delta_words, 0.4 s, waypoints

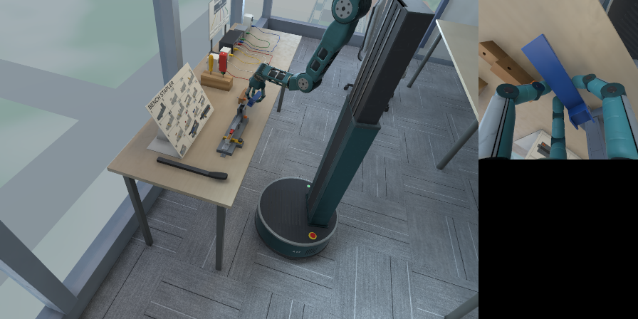R 146 955 1409, -11 99 11, -1 11 -99, 28, tips 0 -19 149, 27 16 153, -15 8 151. Base. Camera 1024, 5 72 69, 100 -7 0

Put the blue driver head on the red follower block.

R left 77 up 61 near 19 tipaway 11 tipleft 16 close 14t500505498i481489492m512493493 B500500500
